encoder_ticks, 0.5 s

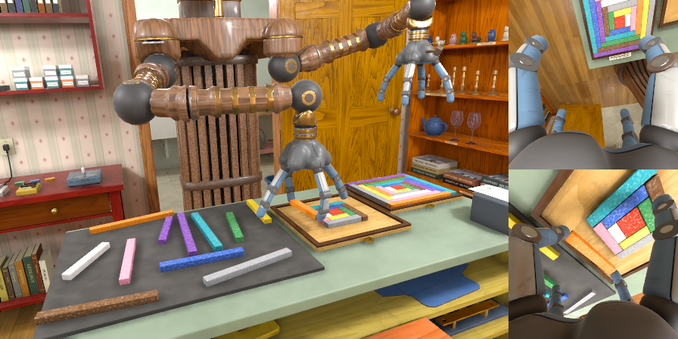R joints 18 81 -90 94 81 -91 70, 656 51 61, -1 -1 -100, 99 11 -1, 119, tips 0 -69 179, 127 0 172, 0 69 179, -130 0 170. L joints 97 103 -76 118 108 -96 148, 465 553 297, 0 0 -100, 57 -82 0, 195, tips 0 110 179, 110 0 179, 0 -110 179, -110 0 179. Torso joints 318. Camera 1461 -349 418, -91 30 -27, 32 95 -4
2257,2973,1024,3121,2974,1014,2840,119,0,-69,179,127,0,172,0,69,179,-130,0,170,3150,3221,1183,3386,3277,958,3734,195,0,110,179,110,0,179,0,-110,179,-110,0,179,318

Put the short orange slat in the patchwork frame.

2233,2967,1025,3101,2961,1022,2890,105,0,-66,178,127,0,171,0,63,178,-129,0,170,3150,3221,1184,3386,3278,958,3733,195,0,110,179,110,0,179,0,-110,179,-110,0,179,318
